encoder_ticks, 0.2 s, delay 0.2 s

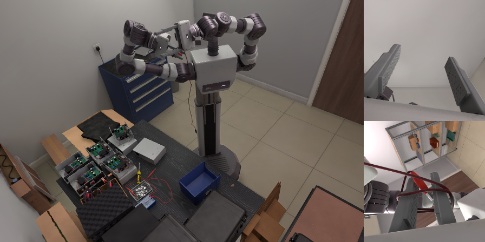R joints 155 65 -82 98 -69 55 22, 365 -222 1587, 38 83 -40, -23 -33 -91, 21. L joints 149 -5 -100 64 -9 9 43, 461 -330 1700, 37 -93 0, -24 -10 96, 75. Torso joints 820. Camera 1339 -362 2102, -73 7 -68, 18 98 -9
3807,2788,1116,3158,1264,2672,2296,21,3743,1988,908,2780,1945,2154,2540,75,820

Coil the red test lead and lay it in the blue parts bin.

3889,2735,993,3101,1154,2595,2184,21,3880,1974,895,2861,1734,2039,2580,75,820
